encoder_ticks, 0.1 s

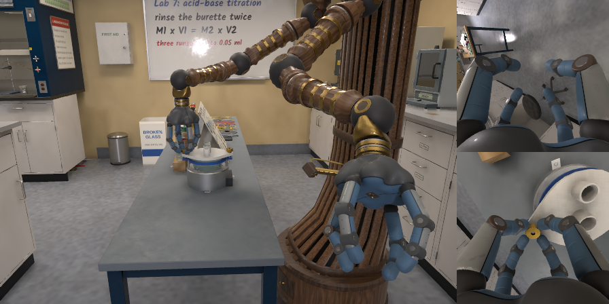R joints -3 58 -68 54 52 -87 -63, 747 123 157, 0 0 -100, -41 91 0, 29, tips 0 -23 179, 24 0 179, 0 25 179, -25 0 179. L joints 24 58 89 77 -21 -48 -2, 440 1034 218, 30 68 -67, 54 -70 -46, 70, tips 0 45 179, 45 0 179, 0 -45 179, -45 0 179. Torso joints 482. Base. Camera 707 1437 522, -10 -95 -28, -99 11 -1
2012,2703,1275,2661,2634,1062,1336,29,0,-23,179,24,0,179,0,25,179,-25,0,179,2325,2703,3066,2924,1810,1498,2023,70,0,45,179,45,0,179,0,-45,179,-45,0,179,482,0,0,2048

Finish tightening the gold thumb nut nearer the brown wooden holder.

2009,2702,1280,2659,2630,1060,1363,24,0,-23,178,18,0,179,0,20,179,-20,0,179,2326,2703,3066,2924,1810,1498,2023,70,0,45,179,45,0,179,0,-45,179,-45,0,179,482,0,0,2048
